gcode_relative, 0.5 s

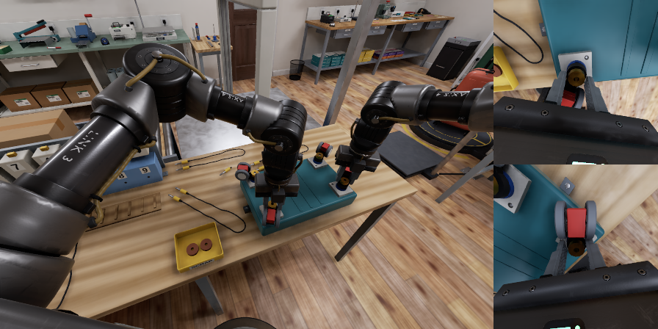R 609 -247 109, 0 1 -100, -14 -99 -1, 32. L 465 -12 109, 0 0 -100, 17 -98 0, 32. Base. Camera 131 12 602, 70 11 -70, 16 -99 0

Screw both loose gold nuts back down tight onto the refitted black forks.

T1 G91 G1 X-3.5 Y5.1 Z0.2 A0.1 B-0.2 C60.3 S31.9
T2 G91 G1 X3.7 Y-4.1 Z0.6 A0.0 B0.1 C60.4 S32.0
